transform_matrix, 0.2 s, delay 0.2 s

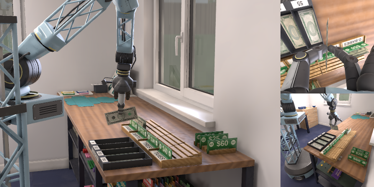R 601 -50 175, 12 20 -97, 78 59 21, 0, tips 0 -12 175, 30 125 157, 0 10 177, -30 125 157. Base. Camera -820 -1223 539, 79 59 -15, 60 -80 0
matrix: -0.616 0.779 0.116 0.601 0.783 0.590 0.196 -0.050 0.084 0.212 -0.974 0.175; gripper: 0.000; thumb: 0.000 -0.012 0.175; index: 0.030 0.125 0.157; middle: 0.000 0.010 0.177; ring: -0.030 0.125 0.157
base: 0.000 0.000 0.000

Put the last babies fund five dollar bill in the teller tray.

matrix: -0.817 0.574 0.066 0.545 0.566 0.774 0.284 -0.049 0.112 0.269 -0.957 0.127; thumb: 0.000 -0.011 0.175; index: 0.030 0.124 0.158; middle: 0.000 0.008 0.177
